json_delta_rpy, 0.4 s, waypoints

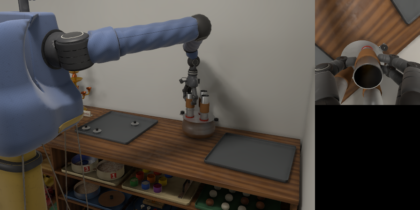R 893 -409 211, -2 4 -100, 74 68 1, 48, tips 0 -37 162, 15 33 160, -15 33 160. Base. Camera -838 -1066 823, 84 43 -32, 46 -89 -1

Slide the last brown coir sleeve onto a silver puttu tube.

{"arm": {"position": {"x": 0.0, "y": -0.2, "z": -13.2}, "rotation": {"roll": 0.0, "pitch": -0.2, "yaw": 0.0}, "grip": 0.22, "thumb": {"thumb_x": 0.0, "thumb_y": 10.1, "thumb_z": -3.4}, "index": {"index_x": 0.0, "index_y": -7.0, "index_z": -2.1}, "middle": {"middle_x": 0.0, "middle_y": -8.1, "middle_z": -3.0}}, "base": {"forward": 0.4, "left": 0.4, "turn_left": 0.0}}
